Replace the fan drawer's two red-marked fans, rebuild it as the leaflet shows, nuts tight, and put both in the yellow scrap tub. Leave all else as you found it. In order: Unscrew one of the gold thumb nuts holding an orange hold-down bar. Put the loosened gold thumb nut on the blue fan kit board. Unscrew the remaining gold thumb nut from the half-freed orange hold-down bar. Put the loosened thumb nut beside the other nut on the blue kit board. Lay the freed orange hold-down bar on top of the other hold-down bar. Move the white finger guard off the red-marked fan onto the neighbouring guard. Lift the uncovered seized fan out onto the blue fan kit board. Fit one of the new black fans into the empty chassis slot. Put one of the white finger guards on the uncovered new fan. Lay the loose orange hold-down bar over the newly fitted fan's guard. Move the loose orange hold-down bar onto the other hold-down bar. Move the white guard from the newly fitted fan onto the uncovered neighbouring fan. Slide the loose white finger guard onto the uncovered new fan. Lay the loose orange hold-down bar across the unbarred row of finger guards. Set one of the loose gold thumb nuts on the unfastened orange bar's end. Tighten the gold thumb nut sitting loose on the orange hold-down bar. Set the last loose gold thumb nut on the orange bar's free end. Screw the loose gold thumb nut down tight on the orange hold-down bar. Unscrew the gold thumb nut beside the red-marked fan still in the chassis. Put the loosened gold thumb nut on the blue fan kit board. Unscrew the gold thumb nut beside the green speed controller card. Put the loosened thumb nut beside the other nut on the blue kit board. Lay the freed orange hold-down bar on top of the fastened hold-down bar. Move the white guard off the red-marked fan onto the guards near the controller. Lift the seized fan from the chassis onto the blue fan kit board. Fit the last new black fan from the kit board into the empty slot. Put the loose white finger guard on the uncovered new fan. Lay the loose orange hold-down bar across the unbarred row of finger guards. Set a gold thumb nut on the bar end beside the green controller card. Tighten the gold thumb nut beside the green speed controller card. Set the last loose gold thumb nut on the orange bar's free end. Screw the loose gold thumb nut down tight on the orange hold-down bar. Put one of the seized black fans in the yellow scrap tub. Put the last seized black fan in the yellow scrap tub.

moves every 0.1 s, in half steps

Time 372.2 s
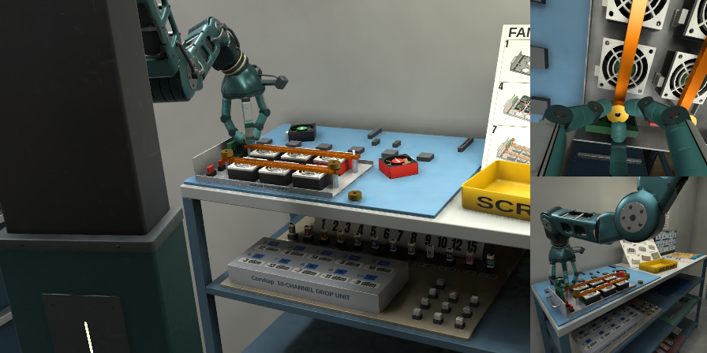C521 R479627647500600499428499431018t500482652i514508652m485509652e451574571

R501500502503432501500i475483481m525483482
Ri475483481m525483482
Ri475483481m525483482
Ri475482481m525483482
R501498502t500517492i483487489m517488490
Rt500506498i494495497m506496497
Rt500499500i501500500m499500500
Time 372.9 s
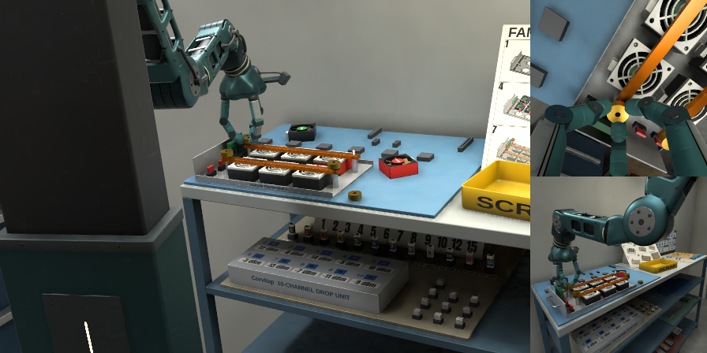C521 R479627647500600500451500413019t500482652i515509652m485509652e452575568

R500496500498502501500t500499500
R498494501498504501500t500498499i501501499m499500499
R499494503500506500500t500498499i501501499m499501499
R500496500500516500500t500496500i504502500m496502500
R499496498500552500500i505503500m496503500
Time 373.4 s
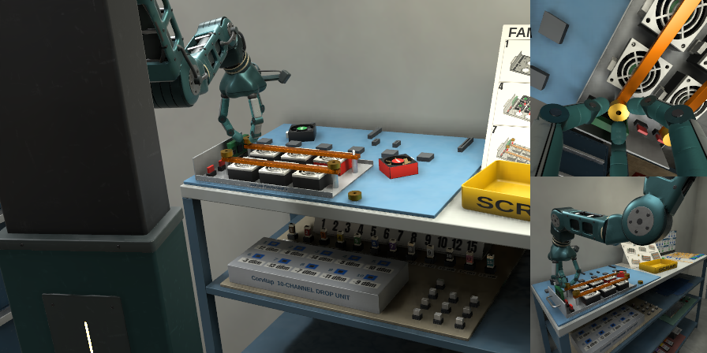C521 R479626647500600500446500416026t500478652i518510652m482511652e452575569

R497496499500590500500
R499496503500610500500t500499500i502501500
R499498503499614498500
R499500503499614498500i500500501
R501500502499616498500
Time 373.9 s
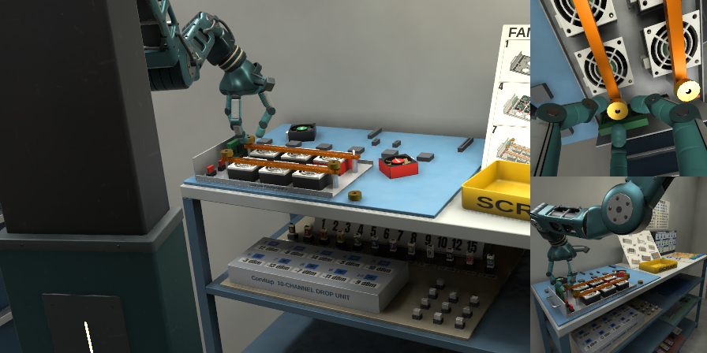C521 R479625647500600500400500493033t500475652i522513652m478513652e450568581

R501498502500616500500
R500498500500614500500
R500500500499608498500
R501500502499602498500
R502498499503604501500
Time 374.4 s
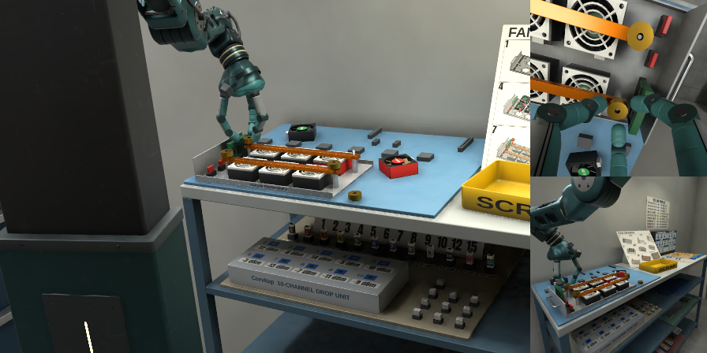C521 R479625648500600500440500580033t500475652i522513653m478513652e455550599

R501498497507612500500
R501500497510614501500
R501500497508616502500
R502500496502614503500
R502500499499614505500
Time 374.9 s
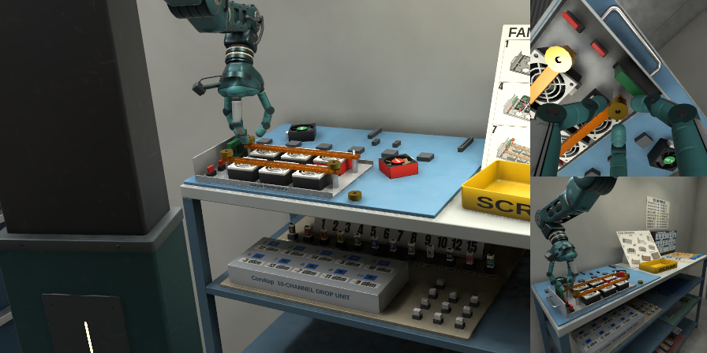C521 R479625647502600505537495593033t500475652i522513653m478513652e465542603

R501500502496616505500
R500502500492614507500
R500500500494612506500
R502500499499612503500
R500500496500610500500
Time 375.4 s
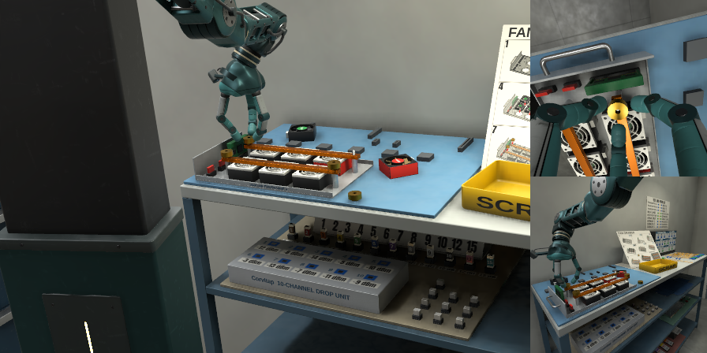C521 R479625647500600499597500526033t500475652i522513653m478513652e469554592

R498500497500612500500
R499500498500614500500
R499500498500614500500
R500500500502614499500
R498502501502614499500
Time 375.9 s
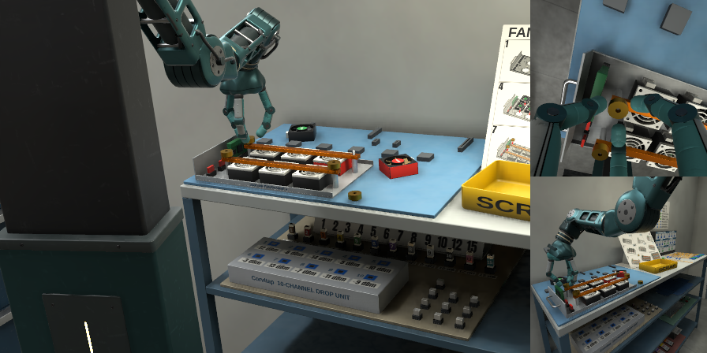C521 R479625647500600499572499431033t500475652i522513653m478513652e462570574

R497504499500616500500
R497510499499614498500
R498512501502586499500
R499506503502540499500
hold
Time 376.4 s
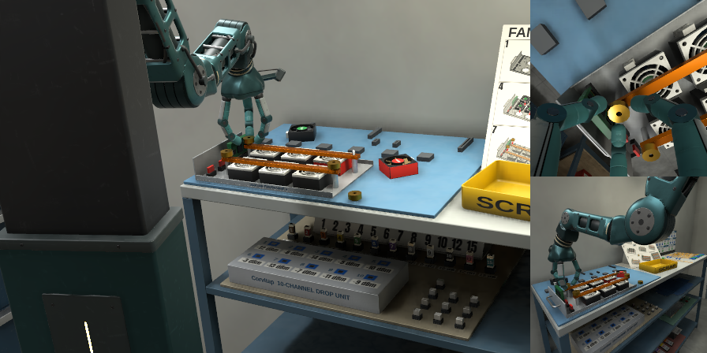C521 R479627647500600500490500401033t500475652i522513653m478513652e455575568

hold
R499502498500500500500
R499500498
Rt500503500i496498500m502499500
R502500499500498500500t500505500i495497500m504498500
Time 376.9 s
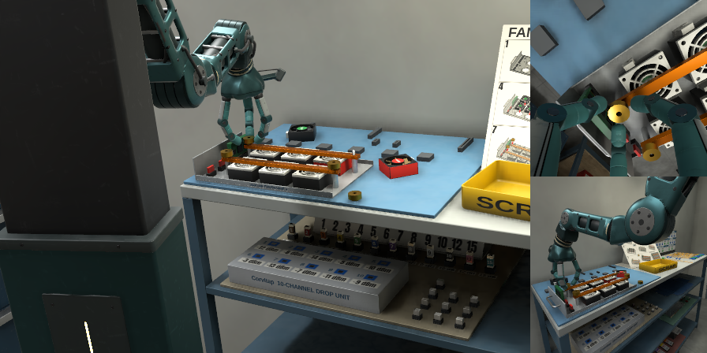C521 R479627647500600500490500401032t500476652i521512653m478512652e455575568

R502502499500496500500t500505500i495497500
R502502499500496500500t500505500i495497499m504498500
R500500500500494500500t500501500i495497500m504498500
R499500498500492500500i499499500
R499500498500482500500t500503499i498499499m501499500
